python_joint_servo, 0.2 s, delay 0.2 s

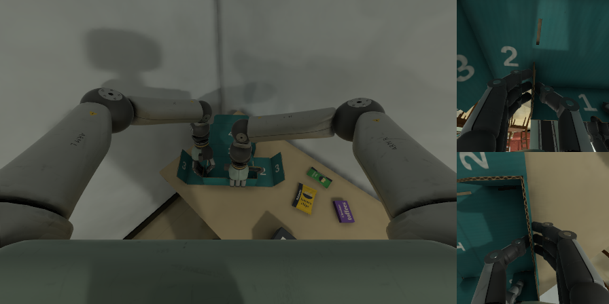R joints 75 15 -109 93 -68 -13 -10, 432 -40 59, -4 1 -100, -100 6 4, 0, tips 0 -9 142, 23 5 146, 0 5 146, -23 6 146. L joints 80 10 -121 64 -68 20 -127, 487 112 49, -34 1 -94, -4 -100 1, 1, tips 0 10 145, 23 -9 148, 0 -9 147, -23 -8 146. Torso joints 820. Base. Head 0 57. Camera 122 0 774, 54 0 -84, 0 -100 0
right.servo_j([1.314, 0.265, -1.901, 1.619, -1.187, -0.229, -0.170])
right.gripper.move(0.000)
right.move_thumb(0.000, -0.009, 0.142)
right.move_index(0.023, 0.005, 0.146)
right.move_middle(0.000, 0.005, 0.146)
right.move_ring(-0.023, 0.006, 0.146)
left.servo_j([1.391, 0.178, -2.104, 1.124, -1.182, 0.351, -2.213])
left.gripper.move(0.001)
left.move_thumb(0.000, 0.010, 0.145)
left.move_index(0.023, -0.009, 0.148)
left.move_middle(0.000, -0.009, 0.147)
left.move_ring(-0.023, -0.008, 0.146)
torso.move(0.820)
base.move(0.000, 0.000, 0.000)
head.move(0.000, 0.995)

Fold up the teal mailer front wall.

right.servo_j([1.299, 0.258, -1.912, 1.591, -1.171, -0.235, -0.185])
right.move_thumb(0.000, 0.007, 0.134)
right.move_index(0.023, -0.006, 0.141)
right.move_middle(0.000, -0.006, 0.141)
right.move_ring(-0.023, -0.005, 0.141)
left.servo_j([1.391, 0.178, -2.105, 1.122, -1.181, 0.352, -2.214])
left.gripper.move(0.021)
left.move_thumb(0.000, 0.022, 0.145)
left.move_index(0.023, -0.019, 0.147)
left.move_middle(0.000, -0.020, 0.147)
left.move_ring(-0.023, -0.019, 0.146)
torso.move(0.819)
